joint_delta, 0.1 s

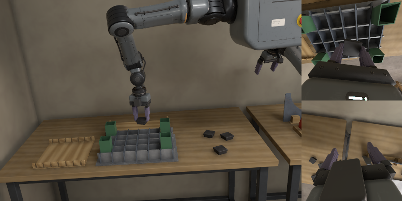R joints -14 -7 3 132 -23 -93 8, 407 -209 290, 43 4 -90, 15 -99 2, 94. L joints 60 90 -105 107 -47 -11 -105, 255 520 169, 0 0 -100, -45 -89 0, 50. Torso joints 689. Base. Camera -1074 648 742, 93 -13 -34, -16 -98 -8

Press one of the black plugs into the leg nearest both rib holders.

L507480523406484557496490
